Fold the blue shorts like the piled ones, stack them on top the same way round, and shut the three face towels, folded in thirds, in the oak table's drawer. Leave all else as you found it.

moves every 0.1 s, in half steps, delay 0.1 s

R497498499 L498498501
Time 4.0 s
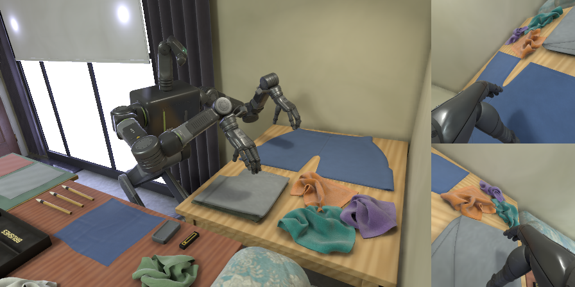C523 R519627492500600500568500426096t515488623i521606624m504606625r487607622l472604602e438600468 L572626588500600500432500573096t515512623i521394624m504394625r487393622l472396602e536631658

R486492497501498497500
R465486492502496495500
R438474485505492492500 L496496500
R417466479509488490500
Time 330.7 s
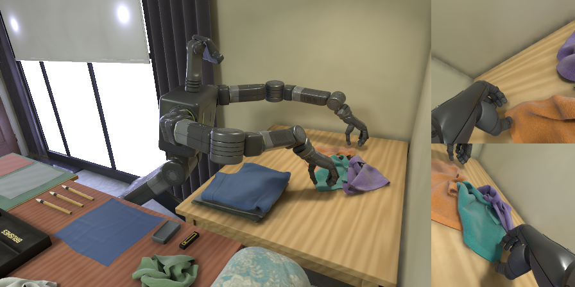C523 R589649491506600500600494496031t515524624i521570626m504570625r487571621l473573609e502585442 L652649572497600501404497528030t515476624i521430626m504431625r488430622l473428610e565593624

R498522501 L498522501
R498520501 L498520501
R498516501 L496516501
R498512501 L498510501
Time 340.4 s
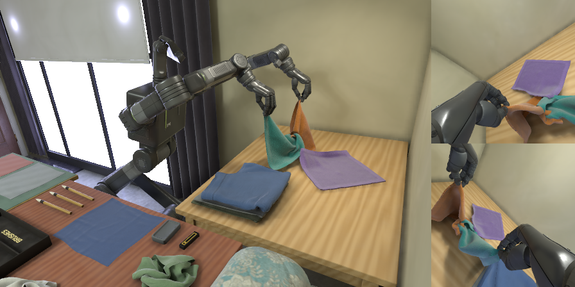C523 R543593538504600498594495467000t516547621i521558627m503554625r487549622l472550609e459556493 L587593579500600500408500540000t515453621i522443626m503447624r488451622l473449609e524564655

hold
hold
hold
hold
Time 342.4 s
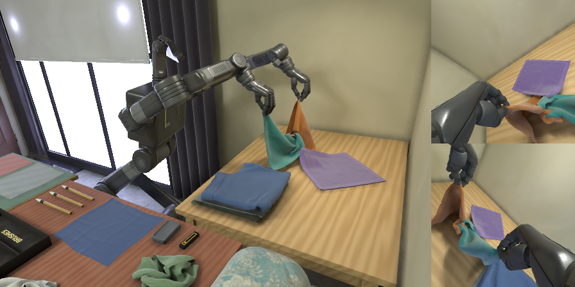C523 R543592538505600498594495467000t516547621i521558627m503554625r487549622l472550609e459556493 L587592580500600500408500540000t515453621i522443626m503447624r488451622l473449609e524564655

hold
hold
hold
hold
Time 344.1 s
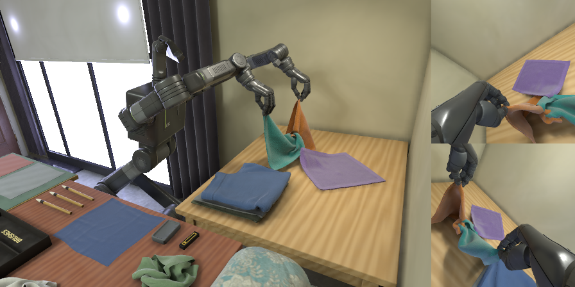C523 R543592538505600498594495467000t516547621i521558627m503554625r487549622l472550609e459556493 L587592580500600500408500540000t515453621i522443626m503447624r488451622l473449609e524564655

hold
R492498523500498500500 L503498507
R486498546 L508498516499498498500
R480496574500494500500 L515498527499496498500
R477496589501494502500 L517496532499496496500
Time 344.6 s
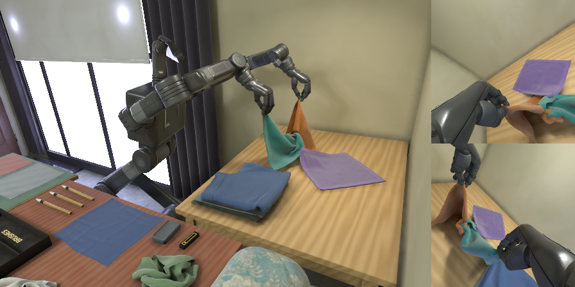C523 R541593543504600498594495468000t516547621i521558627m503554625r487549622l472550609e460554496 L588592581500600499408501539000t515453621i522443626m503447624r488451622l473449609e524565656

R474496594501492502500 L518498536499496496500
R475498589501492502500 L518498534499496496500
R477498580501492502500 L519498531500494496500
R478498571501494502500 L518496530500494496500
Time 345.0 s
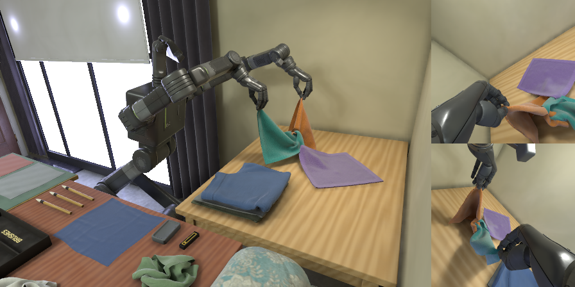C523 R537592561503600499596496473000t516547621i521558627m503554625r487549622l472550609e465552505 L592593588502600499407503537000t515453621i522443626m503447624r488451622l473449609e524566660

R480496564501494502500 L517498528500494496500
R481496557501492502500 L517498528499496496500
R483496550501492502500 L517498528499496496500
R484498543501492502500 L515498527499496496500
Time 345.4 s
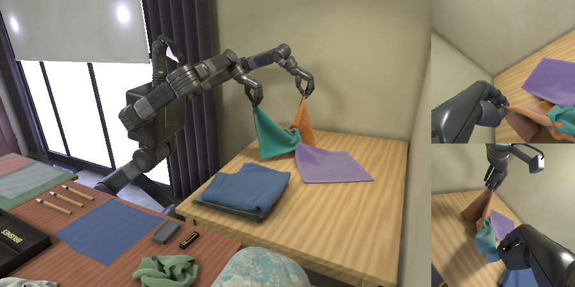C523 R534592573502600499597498477000t516547621i521558627m503554625r487549622l472550609e468550511 L597593594505600498406505533000t515453621i523443626m503447624r488451622l473449609e524567663

R488498535501492502500 L513498523499496496500e497500508
R489498528503492501500 L513498523499494496500
R490498519503492501500 L514498520500494496500
R492498512501494502500 L512500521500494496500
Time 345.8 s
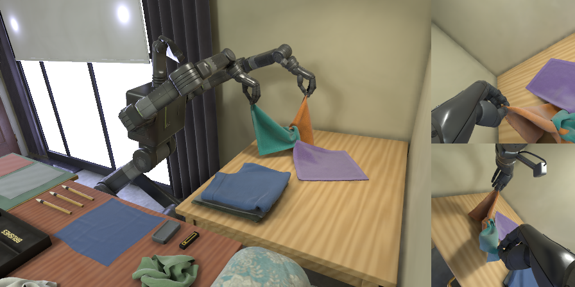C523 R532592580501600500598499482000t516547621i521558627m503554625r487549622l472550609e469550514 L600593598507600497405508530000t515453621i523443626m503447624r488451622l473449609e523567665

R494502502 L511504517
R497508493 L511508517499496496500
R497520482501502497500 L511516517499496496500
R498530473500502496500 L510526515498496494500
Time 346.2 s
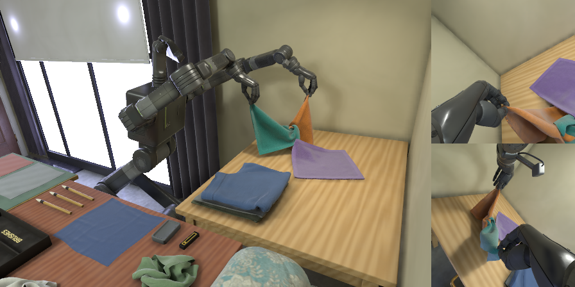C523 R532593581500600500599500484000t516547621i521558627m503554625r487549622l472550609e469551514 L603594602509600498404509528000t515453621i523443626m503447624r488451622l473449609e523568666

R500540466499504496500 L510536513500496494500
R502548461499504498500 L510542513
R500554457499504498500 L510546515499496496500
R501558452500504496500 L509552512499496496500e499522515
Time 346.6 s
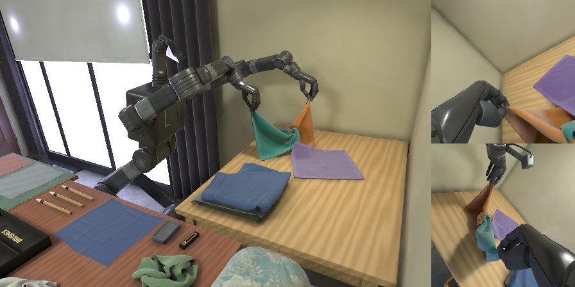C523 R532601575502600499598498482000t516547621i521558627m503554625r487549622l472550609e469554509 L605601605512599497404513525000t515453621i523443626m503447624r488451622l473449609e524572670

R502560450 L508552510498496494500e499522515
R503558452499504498500 L508552510500496494500e502522510
R503554454499504498500 L508548510e501522508
R505550457499504496500 L508546510499496496500
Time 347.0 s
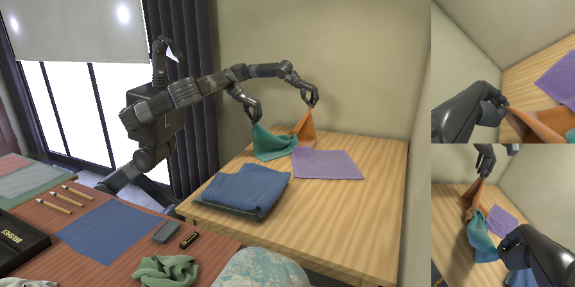C523 R533612566504600499598496480000t516547621i521558627m503554625r487549622l472550609e468560501 L608611607515599496404516523000t515453621i523443626m503447624r488451622l473449609e524577673

R506548459499504496500 L507544508498498494500
R506546461499504498500 L508542505500498494500
R508542460499504498500 L510542503500498494500
R508542460499504498500 L510542503
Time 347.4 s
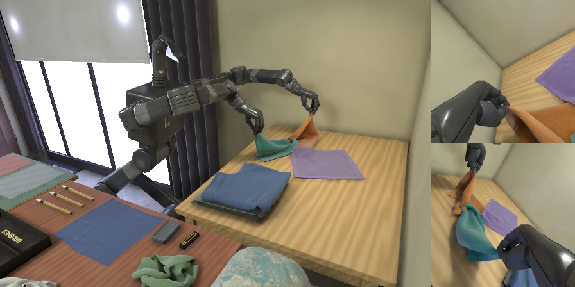C523 R534622558506600498597494477000t516547621i521558627m503554625r487549622l472550609e466565496 L610621609518598496404519521000t515453621i523443626m503447624r488451622l473449609e524581675

R511540461499506498500e496520484 L508542503499498496500
R511542461e496522484 L508542505498498494500
R513540461501506497500e497524486 L510542505500498494500
R513540461 L510542503500498494500
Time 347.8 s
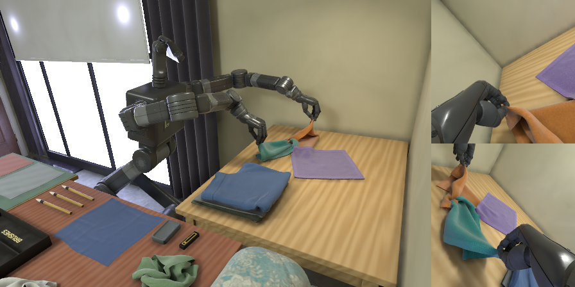C523 R537631551506600498596493474000t516547621i521558627m503554625r487549622l472550609e465570493 L612629609521598495404522520000t515453621i523443626m503447624r488451622l473449609e524585675

R514540460499506498500 L508542499
R514542460499504498500 L508544499499498496500
R516540459499506498500 L511542500498498494500e508516486
R516540459 L510542498500498494500e506518487
